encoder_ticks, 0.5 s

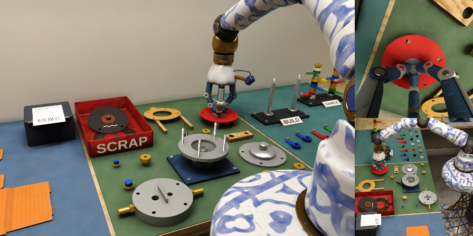R joints 37 64 27 62 -29 60 -89, 612 -246 42, 0 0 -100, 18 98 0, 9, tips 0 -14 146, 11 6 146, -10 6 146. Torso joints 573. Base. Camera -65 379 429, 75 -52 -42, -56 -83 3
2473,2780,2358,2751,1722,2729,1033,9,0,-14,146,11,6,146,-10,6,146,573,0,0,2048

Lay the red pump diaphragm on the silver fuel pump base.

2477,2744,2366,2757,1733,2759,1030,0,0,-6,143,1,1,141,-1,1,141,573,0,0,2048
